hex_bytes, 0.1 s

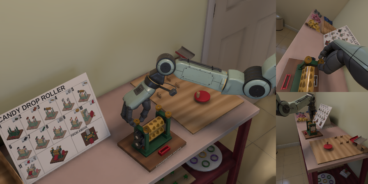R -3 1186 1193, 0 100 -1, -93 0 -36, 17, tips 18 39 148, 30 75 150, 7 74 149, -13 52 68. Base. Camera 1358, 0 66 75, 100 0 0

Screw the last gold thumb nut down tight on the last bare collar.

8028007F580C7ED97CFBD7FF80C800800800800800800800800800800800800800
